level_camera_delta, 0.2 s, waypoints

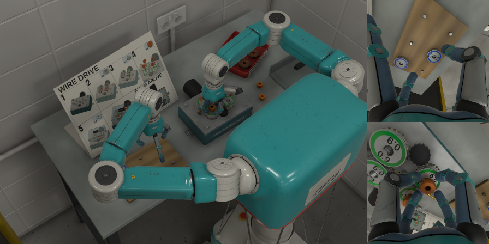R 89 1334 1056, 0 100 0, -83 0 -57, 36, tips 0 -24 123, 25 0 123, 0 25 123, -25 0 123. L -119 1304 894, -1 100 1, 93 0 37, 60, tips 0 36 123, 90 0 114, 0 -37 123, -96 0 109. Base. Camera 1453, -1 80 60, 100 1 0

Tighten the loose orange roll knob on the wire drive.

R499500500500503500491t500504500i495500500m500495500r504500500 L500500500t500500499i504500496m500500500r500500500
